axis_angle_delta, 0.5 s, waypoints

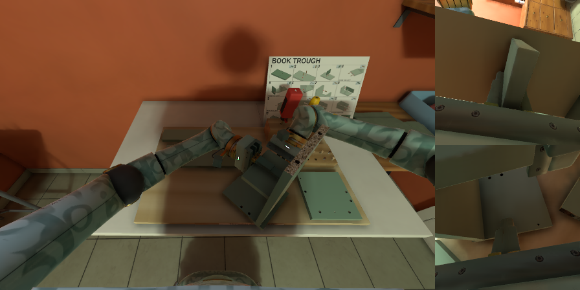R 426 -172 76, -48 47 -74, 71 71 0, 0. L 356 -150 183, -71 -70 2, 0 -2 -100, 15. Base. Head 0 50. Camera 149 0 555, 64 0 -77, 0 -100 0

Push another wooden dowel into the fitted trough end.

right position: 1.7 -1.7 4.4; gripper: 0.0
left position: 0.0 0.0 0.3; rotation: -1.00 0.09 0.00 0.5; gripper: 0.0
base: 0.0 0.0 0.0
